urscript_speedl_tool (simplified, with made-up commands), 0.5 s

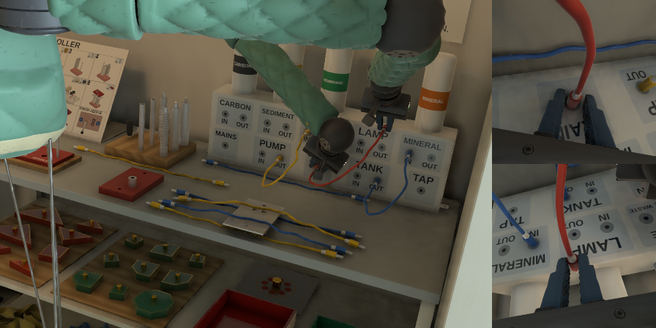R 401 471 1538, 24 77 60, -93 0 38, 12. L 259 633 1625, -5 70 71, -85 -41 34, 23. Base. Camera 1535, 3 37 93, 100 -9 0

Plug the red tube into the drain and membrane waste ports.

right: speedl(in_tool([0.000, 0.000, 0.000, 0.00, 0.00, 0.00]), a=5)
right: rq_move(254)
left: speedl(in_tool([0.002, 0.000, -0.018, 0.00, 0.00, 0.00]), a=5)
left: rq_move(202)
set_base([0.000, 0.000, 0.000])
